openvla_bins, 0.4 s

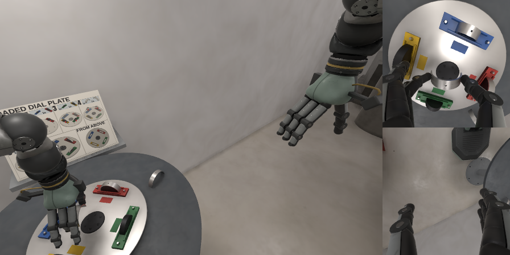R 308 10 425, 1 84 54, -98 10 -15, 126, tips 0 -75 145, 23 74 147, 0 74 147, -23 74 147. L -344 259 512, -1 83 55, -20 -54 82, 58, tips 0 38 145, 23 -78 145, 0 -37 146, -23 -79 145. Base. Camera 583, 0 -84 -55

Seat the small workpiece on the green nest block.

129 128 128 128 128 128 255 128 128 128 128 128 128 128 128 128 128 128 128 206 131 126 128 165 151 87 128 128 128 128 128 128 128 128 128 128 128 128 128 128 128
